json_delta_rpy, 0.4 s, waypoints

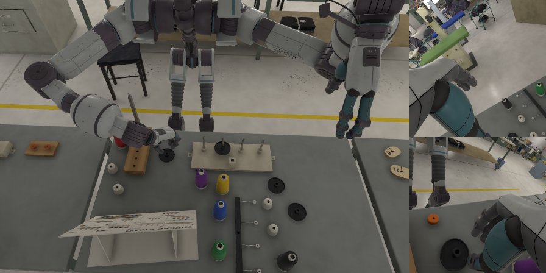R 543 -66 859, -1 0 -100, -64 77 0, 33, tips 21 31 153, 34 85 155, 9 85 155. L 740 443 1369, 0 0 -100, -100 0 0, 119, tips 21 14 152, 30 -130 154, 6 -130 154. Base. Camera 1183 134 1850, -58 -2 -81, -5 100 0

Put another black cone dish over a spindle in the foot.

{"right": {"position": {"x": -13.7, "y": -10.9, "z": -75.3}, "rotation": {"roll": -0.3, "pitch": 0.4, "yaw": 0.0}, "thumb": {"thumb_x": 0.3, "thumb_y": -0.7, "thumb_z": -0.1}, "index": {"index_x": 0.2, "index_y": 0.4, "index_z": 0.2}, "middle": {"middle_x": -0.2, "middle_y": 0.3, "middle_z": 0.0}}, "left": {"position": {"x": 0.0, "y": 0.1, "z": 0.0}}}
